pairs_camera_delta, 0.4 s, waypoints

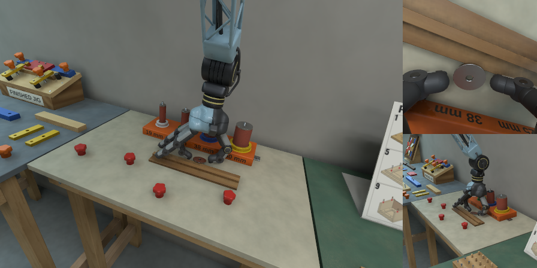R -6 79 625, -20 90 39, -98 -18 -9, 49, tips 0 -37 158, 30 122 159, 0 35 161, -30 124 157. Camera 384, 12 -86 -49

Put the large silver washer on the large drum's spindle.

position x=-1 y=+1 z=+1 rotation rx=+0.0 ry=+0.0 rz=+0.0 grip=-8 thumb thumb_x=+0 thumb_y=+5 thumb_z=+0 index index_x=+0 index_y=+3 index_z=-2 middle middle_x=+0 middle_y=-5 middle_z=+0 ring ring_x=+0 ring_y=+0 ring_z=+1
